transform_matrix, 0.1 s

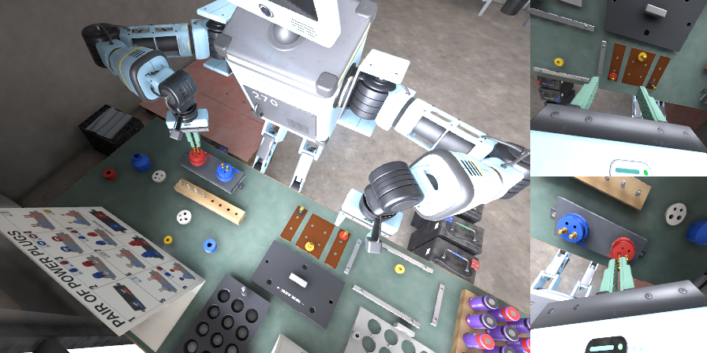R 344 -171 125, 0 0 -100, 61 -80 0, 6. L 378 360 174, -1 -1 -100, 1 -100 1, 68. Base. Camera 686 270 754, -47 -25 -85, -51 86 3
right matrix: 0.796 0.605 -0.004 0.344 0.605 -0.796 0.001 -0.171 -0.003 -0.003 -1.000 0.125; gripper: 0.006
left matrix: 1.000 0.006 -0.006 0.378 0.006 -1.000 -0.012 0.360 -0.006 0.012 -1.000 0.174; gripper: 0.068
base: 0.000 0.000 0.000

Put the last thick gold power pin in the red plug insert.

right matrix: 0.796 0.605 -0.003 0.343 0.605 -0.796 0.001 -0.171 -0.002 -0.002 -1.000 0.122; gripper: 0.000
left matrix: 1.000 0.006 -0.006 0.377 0.006 -1.000 -0.012 0.360 -0.006 0.012 -1.000 0.174
